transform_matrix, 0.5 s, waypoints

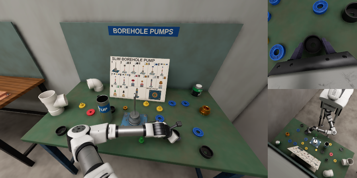R 640 -221 27, 38 -59 -71, -85 -53 -1, 63. Base. Head 5 36. Camera 257 8 647, 80 7 -59, 9 -100 0
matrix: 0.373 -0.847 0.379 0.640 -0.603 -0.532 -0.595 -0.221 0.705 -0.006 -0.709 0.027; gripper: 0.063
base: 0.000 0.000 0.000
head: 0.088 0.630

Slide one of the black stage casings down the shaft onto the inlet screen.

matrix: 0.482 -0.725 0.492 0.674 -0.513 -0.689 -0.512 -0.115 0.710 -0.006 -0.704 0.191; gripper: 0.055
